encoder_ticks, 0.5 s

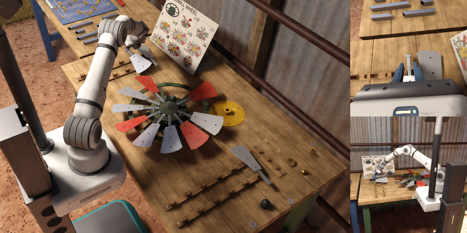R joints -44 58 67 44 37 102, 547 607 87, -1 58 -82, 100 1 0, 24. Torso joints 564. Base. Camera -102 -830 1202, 38 57 -73, 84 -53 2
1543,2709,2814,2545,2468,3214,24,564,0,0,2048

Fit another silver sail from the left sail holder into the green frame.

1541,2743,2811,2569,2442,3182,24,564,0,0,2048
